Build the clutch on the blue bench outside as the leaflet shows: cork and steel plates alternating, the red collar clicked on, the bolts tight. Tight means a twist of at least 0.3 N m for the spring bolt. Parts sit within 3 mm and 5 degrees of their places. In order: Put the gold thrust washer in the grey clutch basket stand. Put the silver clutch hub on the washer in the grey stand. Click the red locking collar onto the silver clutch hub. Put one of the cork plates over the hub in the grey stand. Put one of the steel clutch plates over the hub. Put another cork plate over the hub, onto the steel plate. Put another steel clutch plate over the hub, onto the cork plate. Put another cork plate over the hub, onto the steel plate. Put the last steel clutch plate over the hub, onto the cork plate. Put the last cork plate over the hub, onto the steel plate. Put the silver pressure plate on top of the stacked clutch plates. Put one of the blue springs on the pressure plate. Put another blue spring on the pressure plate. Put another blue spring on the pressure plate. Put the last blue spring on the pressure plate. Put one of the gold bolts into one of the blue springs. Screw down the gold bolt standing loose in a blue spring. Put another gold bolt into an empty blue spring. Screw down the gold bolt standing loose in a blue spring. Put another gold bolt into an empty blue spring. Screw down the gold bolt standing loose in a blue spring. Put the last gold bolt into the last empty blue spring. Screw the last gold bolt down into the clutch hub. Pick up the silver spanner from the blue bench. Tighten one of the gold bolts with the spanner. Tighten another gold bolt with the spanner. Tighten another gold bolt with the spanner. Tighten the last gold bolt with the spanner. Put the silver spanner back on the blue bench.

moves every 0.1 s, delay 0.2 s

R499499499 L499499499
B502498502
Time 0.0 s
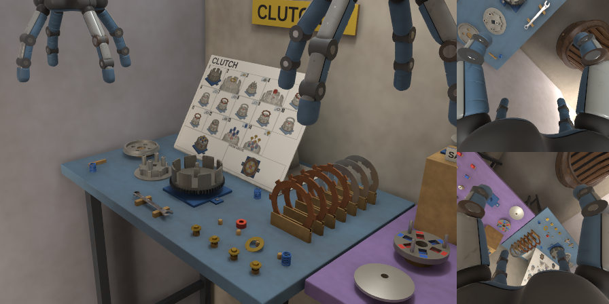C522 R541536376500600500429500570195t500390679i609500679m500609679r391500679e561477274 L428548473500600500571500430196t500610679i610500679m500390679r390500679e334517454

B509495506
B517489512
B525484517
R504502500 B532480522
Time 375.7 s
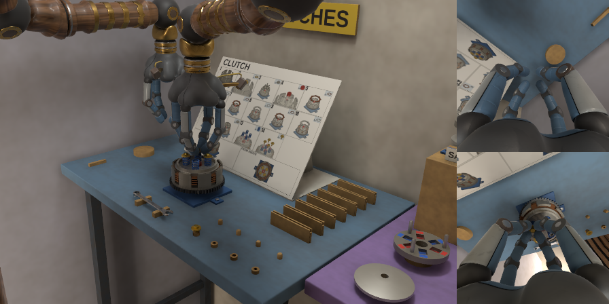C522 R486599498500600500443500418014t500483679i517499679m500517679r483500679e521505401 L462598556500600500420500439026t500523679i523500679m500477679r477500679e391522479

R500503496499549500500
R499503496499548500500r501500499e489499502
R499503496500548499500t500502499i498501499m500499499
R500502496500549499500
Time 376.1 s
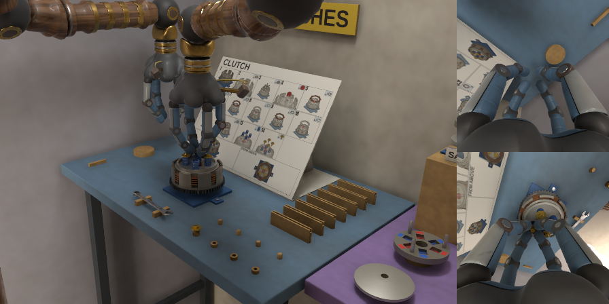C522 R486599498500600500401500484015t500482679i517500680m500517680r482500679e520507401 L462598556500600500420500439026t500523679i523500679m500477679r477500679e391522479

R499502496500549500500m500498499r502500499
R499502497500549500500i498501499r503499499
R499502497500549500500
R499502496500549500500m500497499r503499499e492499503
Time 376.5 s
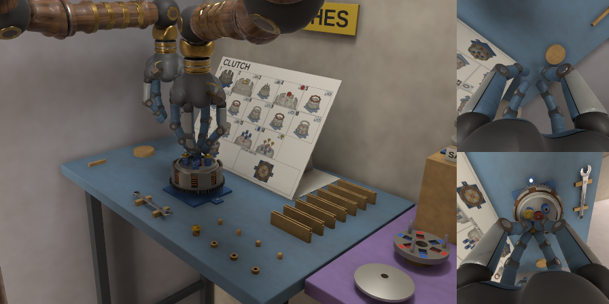C522 R486599498500600500411500546015t500483679i517500679m500518679r482501679e519509400 L462598555500600500420500439026t500523679i523500679m500477679r477500679e391522479

R499502496500548500500t500503500r504499499e492499502
R500502497500548500500t500503499i498500499m500496498r504499498e490501501
R499503496500549500500t500503499r504499498
R499503496500549500500i497500499r504499498
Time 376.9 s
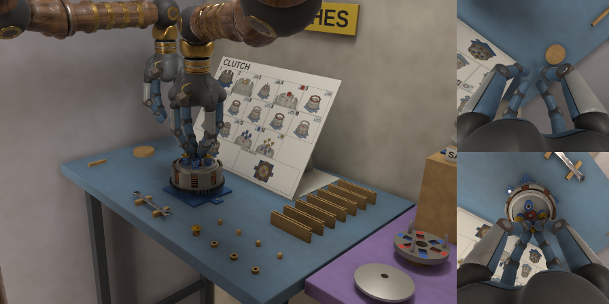C522 R487599498500600500472500596014t500483679i517500679m500518680r483500679e519510399 L462598556500600500420500439026t500523679i523500679m500477679r477500679e391521479

R499502496500549500500r504499498
R499503496500549500500i497500498m500495498r505499498
R499503497500549500500r505498498
R500502497500548500500m500494497e492498502
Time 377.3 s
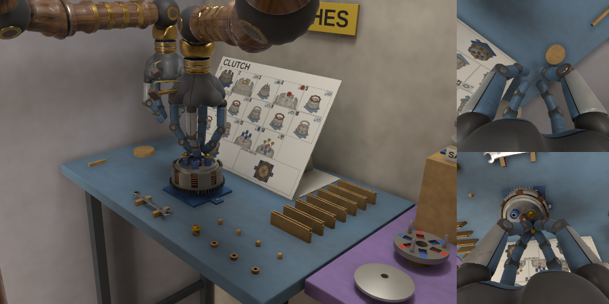C522 R486600498500600500535500594014t500484679i517501679m500518680r483501679e517513398 L462598556500600500420500439026t500523679i523500679m500477679r477500679e391522479

R499503496500548500500
R499503496500549500500i496499499m500494497r505498498
R499503496500549500500
R499503496500549500500m500494497
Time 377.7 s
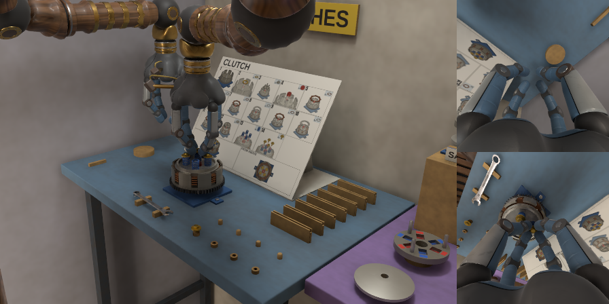C522 R486600498500600500588500548014t500484679i517500679m500518679r483500679e516514398 L462598556500600500420500439026t500523679i523500679m500477679r477500679e391521479

R499503497500550500500t500502498i495500498m499493497
R499503497500550500500e491498502
R499503496500551500500i495500497
R499503496500551500500i494500497
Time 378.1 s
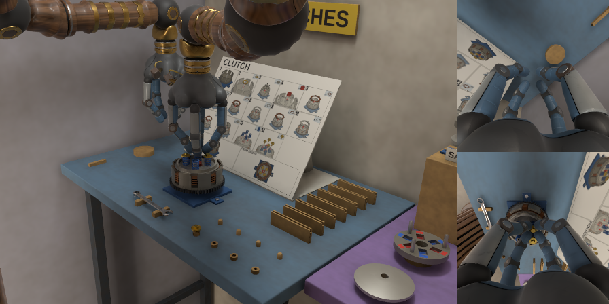C522 R486600498500600500597500476014t500483679i518500680m501517679r484500679e514515397 L462598555500600500420500439026t500523679i523500679m500477679r477500679e391521479

R499500496500538500500t500503499m499493497
R499495497500517499500
R499494497
R499495498500501500500t500503499
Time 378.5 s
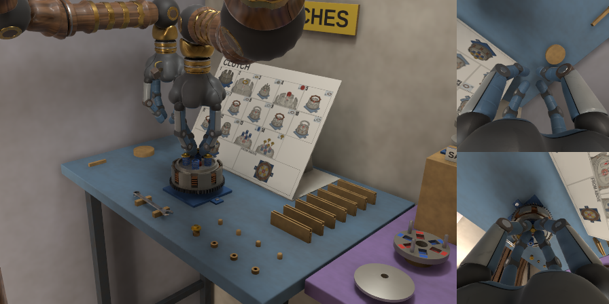C522 R487599498500600501572500431011t500484679i517499679m500514678r485499679e513517396 L462598556500600500420500439026t500523679i523500679m500477679r477500679e391522479

Rt500499501m499499499r498501501
Rt500498501m499500500r497501501
Ri499501499m500503501
R500499497500487500500m501504502
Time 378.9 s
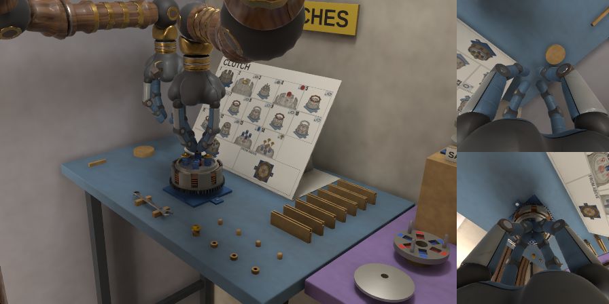C522 R486598498500600500572500430007t500485679i514500678m499512677r485499678e513517396 L462598556500600500420500439026t500523679i523500679m500477679r477500679e391521479

R500499497500467500500i500501500
R500499498500455500500
R500499498500452500500i500499500e501489507
R500499498500451501500i500499500m500501500
